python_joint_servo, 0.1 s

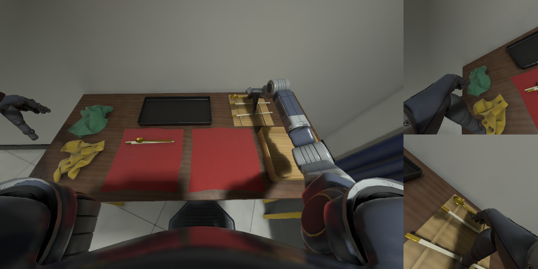R joints 34 55 -50 55 38 -59 3, 679 -289 55, 0 1 -100, 100 5 0, 96, tips 15 -12 123, 21 104 125, 4 106 126, -13 107 122, -27 102 103. L joints 96 70 -52 95 68 -90 1, 382 549 263, 0 0 -100, -96 -30 0, 96, tips 15 12 123, 21 -106 124, 4 -106 125, -13 -107 122, -28 -104 102. Torso joints 596. Base. Head 0 57. Camera 103 1 624, 54 0 -84, 0 -100 0
right.servo_j([0.587, 0.966, -0.880, 0.964, 0.665, -1.034, 0.057])
right.gripper.move(0.096)
right.move_thumb(0.015, -0.012, 0.123)
right.move_index(0.021, 0.104, 0.125)
right.move_middle(0.004, 0.106, 0.126)
right.move_ring(-0.013, 0.107, 0.122)
right.move_little(-0.027, 0.102, 0.103)
left.servo_j([1.673, 1.226, -0.905, 1.652, 1.180, -1.579, 0.025])
left.gripper.move(0.096)
left.move_thumb(0.015, 0.012, 0.123)
left.move_index(0.021, -0.106, 0.124)
left.move_middle(0.004, -0.106, 0.125)
left.move_ring(-0.013, -0.107, 0.122)
left.move_little(-0.028, -0.104, 0.102)
torso.move(0.596)
base.move(0.000, 0.000, 0.000)
head.move(0.002, 0.999)

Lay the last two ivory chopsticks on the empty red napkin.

right.servo_j([0.587, 0.965, -0.878, 0.948, 0.668, -1.021, 0.046])
right.move_index(0.021, 0.105, 0.125)
right.move_ring(-0.013, 0.106, 0.122)
right.move_little(-0.027, 0.104, 0.102)
